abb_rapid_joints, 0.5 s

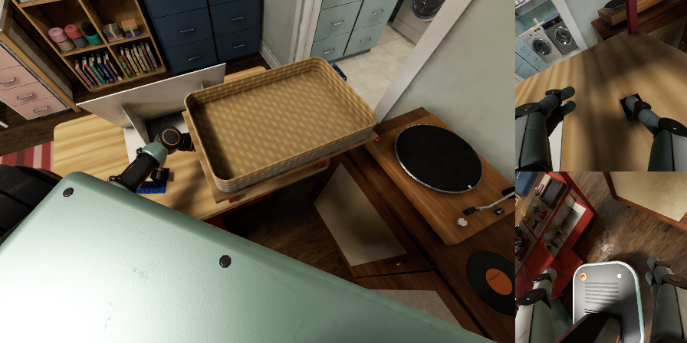R joints -42 2 81 69 -22 36, 170 -175 616, 48 34 -81, 0 -92 -39, 126, tips 0 -75 146, 12 74 147, -12 74 147. L joints -10 33 96 86 -48 -3, 504 260 890, 59 -64 -49, -81 -46 -38, 73, tips 0 45 145, 12 -45 147, -12 -45 147. Torso joints 777. Base. Camera 110 24 1520, 44 18 -88, 37 -93 0
T_ROB_R: MoveAbsJ [-41.8,2.4,81.5,69.1,-22.0,36.4], vmax, fine, tool0;
T_ROB_R: g_MoveTo 126.1;
T_ROB_R: Set_thumb [0.0,-74.9,145.6];
T_ROB_R: Set_index [11.5,73.7,146.7];
T_ROB_R: Set_middle [-11.5,73.7,146.7];
T_ROB_L: MoveAbsJ [-9.9,32.9,96.4,86.0,-48.2,-3.0], vmax, fine, tool0;
T_ROB_L: g_MoveTo 73.1;
T_ROB_L: Set_thumb [0.0,44.8,145.5];
T_ROB_L: Set_index [11.5,-45.4,146.7];
T_ROB_L: Set_middle [-11.5,-45.3,146.5];
Set_torso [776.7];
Set_base [0.0,0.0,0.0];

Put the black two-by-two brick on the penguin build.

T_ROB_R: MoveAbsJ [-41.8,2.4,81.6,68.8,-22.0,36.8], vmax, fine, tool0;
T_ROB_R: Set_index [11.5,73.6,146.8];
T_ROB_R: Set_middle [-11.5,73.6,146.8];
T_ROB_L: MoveAbsJ [-13.6,41.6,96.3,96.8,-57.7,-14.9], vmax, fine, tool0;
T_ROB_L: g_MoveTo 80.2;
T_ROB_L: Set_thumb [0.0,52.2,145.5];
T_ROB_L: Set_index [11.5,-45.3,146.3];
T_ROB_L: Set_middle [-11.5,-45.6,146.5];
Set_base [0.2,0.0,0.0];
